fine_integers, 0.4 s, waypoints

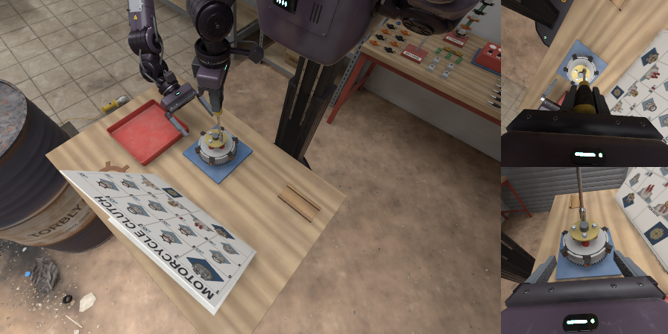R 337 -178 936, 0 84 -54, 100 -1 0, 110. L 339 -65 1112, 1 -2 -100, 85 52 0, 29. Base. Camera 611 255 1539, -38 -28 -88, -65 76 4
33662,-17794,93605,-16228,-16103,-8848,11000,33857,-6489,111245,15275,27231,-175,2915,0,0,0

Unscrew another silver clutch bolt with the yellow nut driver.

33688,-17784,93601,-16231,-16097,-8842,11000,34218,-6460,111287,25555,17970,-248,22,2,6,-3
